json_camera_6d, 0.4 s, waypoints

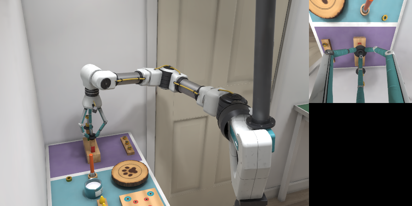R -287 141 1392, -10 89 46, -98 -17 13, 31, tips 0 -22 199, 19 11 199, -18 10 199. Base. Camera 1664, 2 -91 -42
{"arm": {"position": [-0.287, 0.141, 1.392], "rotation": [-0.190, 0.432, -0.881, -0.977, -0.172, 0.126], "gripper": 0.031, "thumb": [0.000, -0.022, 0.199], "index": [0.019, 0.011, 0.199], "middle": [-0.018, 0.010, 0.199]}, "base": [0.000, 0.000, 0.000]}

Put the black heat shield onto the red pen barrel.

{"arm": {"position": [-0.288, 0.151, 1.398], "rotation": [-0.189, 0.421, -0.887, -0.980, -0.141, 0.142], "gripper": 0.016, "thumb": [0.000, -0.006, 0.194], "index": [-0.001, -0.001, 0.192], "middle": [0.002, -0.001, 0.192]}, "base": [0.000, 0.000, 0.000]}
